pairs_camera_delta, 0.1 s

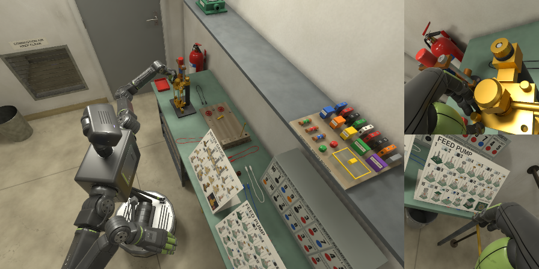R -165 409 821, -5 60 80, 100 8 0, 96, tips 15 -12 123, 21 106 124, 4 106 125, -13 107 122, -28 104 102. L -217 -398 1585, 1 57 82, -51 71 -49, 14, tips 14 -31 124, 24 -59 125, 6 -60 125, -10 -43 56, -22 -42 51. Base. Camera 2114, 4 -60 -80

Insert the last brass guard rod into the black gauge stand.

R: position x=+0 y=+0 z=+0 rotation rx=+0.0 ry=+0.0 rz=+0.0 thumb thumb_x=+0 thumb_y=+0 thumb_z=+0 | L: position x=+0 y=+0 z=+0 grip=+1 thumb thumb_x=+0 thumb_y=-2 thumb_z=+0 index index_x=+0 index_y=-1 index_z=+0 middle middle_x=+0 middle_y=-1 middle_z=+0 ring ring_x=+0 ring_y=+2 ring_z=+6 little little_x=+0 little_y=+1 little_z=+3 | base forward=+0 left=+0 turn_left=+0.0
